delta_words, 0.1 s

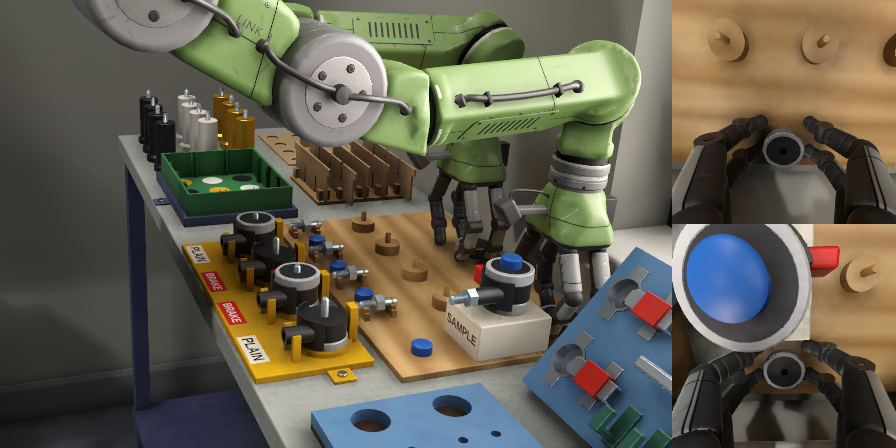R 258 426 864, -5 100 -2, -35 0 94, 40, tips 18 -29 146, 18 27 146, -18 31 146, -18 -31 146. L 188 427 1063, 0 100 0, -36 0 93, 39, tips 18 28 146, 18 -26 146, -18 -31 147, -18 31 147. Base. Camera 442, 2 36 93, 100 -5 0

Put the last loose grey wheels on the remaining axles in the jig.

R down 1 tipaway 0 close 13t500506499i500491498m500488498r500513498 L down 1 tipaway 0 close 12t500494499i500509498m500513498r500487498 B500500500
